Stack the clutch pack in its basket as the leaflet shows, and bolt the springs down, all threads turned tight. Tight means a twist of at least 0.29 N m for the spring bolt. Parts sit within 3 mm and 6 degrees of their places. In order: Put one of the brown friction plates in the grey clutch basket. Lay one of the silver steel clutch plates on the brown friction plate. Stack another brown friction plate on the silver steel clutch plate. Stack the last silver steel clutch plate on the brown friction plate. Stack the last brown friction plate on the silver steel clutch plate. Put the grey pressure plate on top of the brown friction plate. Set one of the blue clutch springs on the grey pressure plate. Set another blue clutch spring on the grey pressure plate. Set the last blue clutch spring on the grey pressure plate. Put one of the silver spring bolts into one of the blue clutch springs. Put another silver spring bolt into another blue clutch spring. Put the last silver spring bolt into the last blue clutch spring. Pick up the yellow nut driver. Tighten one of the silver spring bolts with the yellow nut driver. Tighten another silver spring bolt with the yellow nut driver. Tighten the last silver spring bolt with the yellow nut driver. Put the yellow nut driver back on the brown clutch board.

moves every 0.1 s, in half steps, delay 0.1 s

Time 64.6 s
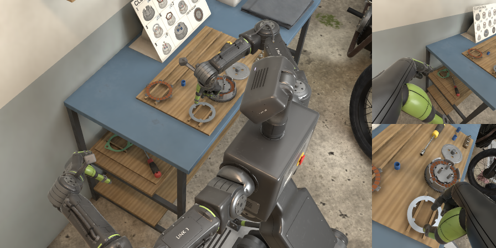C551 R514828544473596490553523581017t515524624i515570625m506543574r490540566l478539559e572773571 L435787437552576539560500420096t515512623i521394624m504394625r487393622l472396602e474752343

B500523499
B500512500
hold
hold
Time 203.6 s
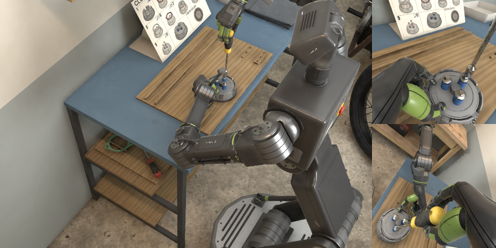C551 R542785587496600502435499424025t514523624i523564625m506564625r490543556l478542551e627761608 L532842577551576539560501420022t516479624i515427625m506457574r490460566l479461560e502799464

hold
hold
L502516495t497500500
L502516495
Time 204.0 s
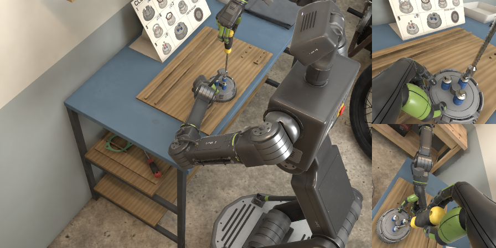C551 R542785587496600502435499424025t514523624i523564625m506564625r490543556l478542551e627761608 L532842577551576540560501420023t517480624i516428625m506457574r490460566l479461560e502799464

R499498498 Lt496500500
hold
Rt503518496 Li498498501
Lt495500501
Lt495500500
hold
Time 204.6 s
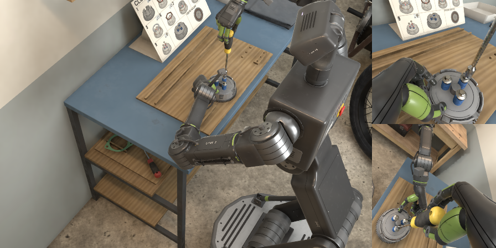C551 R542785587496600502435499424025t514523624i523564625m506563625r490543556l478542551e627761608 L532842577551576540560501420023t517480624i515428626m506457574r490460566l479461560e502799464

R500498500 Lt494500500i498497500
hold
R500498500
R498500501
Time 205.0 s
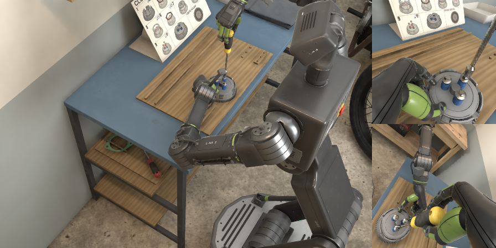C551 R542785587496600502435499424025t514523624i523564625m506563625r490543556l478542551e627761608 L532842577552576540560501420022t516479625i515427626m506457574r490460566l479461560e502799464

Li499497500
R498500501 Lt494501499
hold
hold
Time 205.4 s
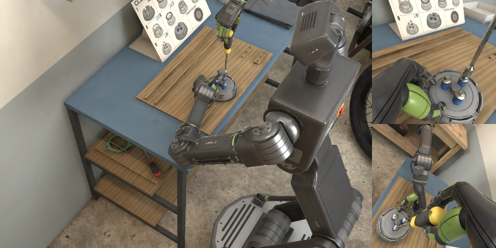C551 R542786588496600502435499424025t514523624i523564625m506563625r490543556l478542551e627761608 L532842577552576539560501420022t516479624i515427625m506457574r490460566l479461560e502799464

hold
Lt493500500
Li499496501
hold
R499500498
R499502498500502500500
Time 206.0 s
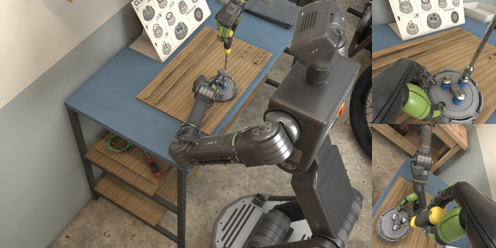C551 R542786588496600502435499424025t514523624i523564625m506563625r490543556l478542551e627761608 L532842577552576540560501420022t516479624i515427626m506457574r490460566l479461560e502799464

R499504498500504500500
R501504497500508500500 Lt492501499
R501504497500510500500
R499502498501508502500
